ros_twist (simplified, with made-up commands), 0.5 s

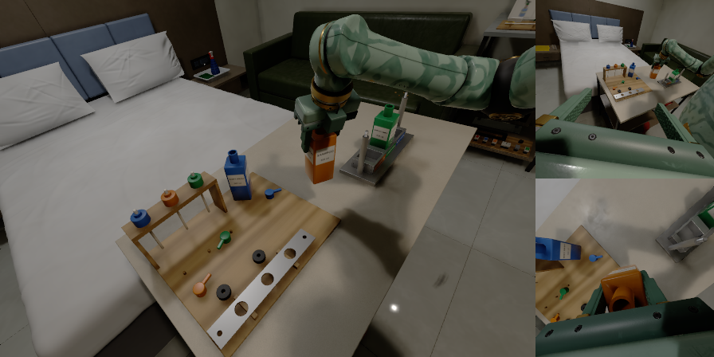R 221 -554 196, 6 -27 -96, -98 -18 -1, 52. L 395 108 425, 14 -93 -35, -99 -13 -6, 110. Base. Camera 350 -117 509, -1 -74 -67, -99 12 -12

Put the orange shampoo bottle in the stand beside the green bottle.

right_twist: {linear: {x: -0.087, y: -0.107, z: 0.000}, angular: {x: 0.01, y: 0.01, z: -0.71}}
right_gripper: {position: 0.046}
left_twist: {linear: {x: 0.000, y: 0.000, z: 0.000}, angular: {x: 0.00, y: 0.00, z: 0.00}}
left_gripper: {position: 0.110}
cmd_vel: {linear: {x: 0.000, y: 0.000}, angular: {z: 0.000}}
